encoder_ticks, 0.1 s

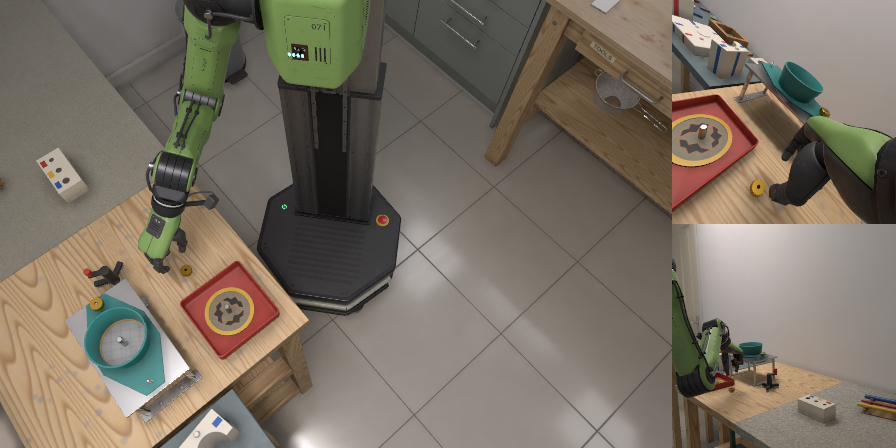R joints -5 18 126 -87 30, 431 -258 93, 0 0 -100, 92 -40 0, 23, tips 15 20 125, 15 73 125, 6 44 74, -10 40 66. Torso joints 817. Base. Camera 807 160 1166, -43 -7 -90, -16 99 -1
1990,2251,3479,1055,2392,23,15,20,125,15,73,125,6,44,74,-10,40,66,817,0,0,2048

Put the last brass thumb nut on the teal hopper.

1951,2234,3423,1158,2363,23,15,20,125,15,74,125,6,43,74,-9,40,66,817,0,0,2048
